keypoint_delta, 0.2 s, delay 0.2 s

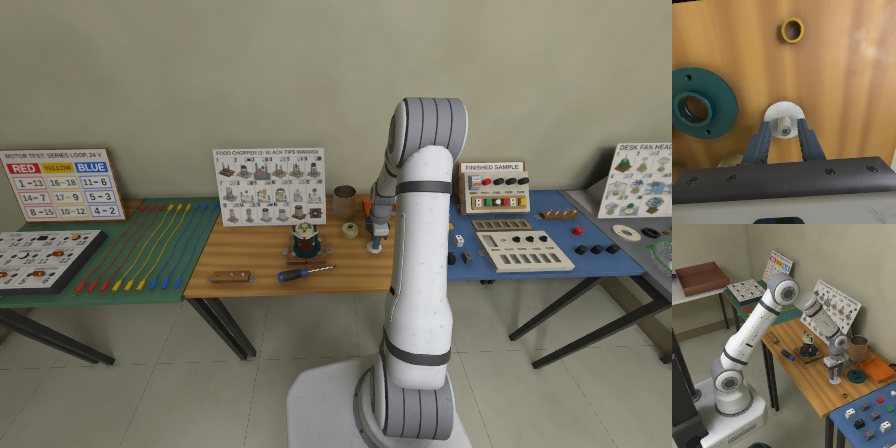R 144 674 578, 0 100 0, 3 0 -100, 32. Base. Camera 710, 0 71 71, 100 0 0

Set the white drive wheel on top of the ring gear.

R500510500500500500500500500 B500500500
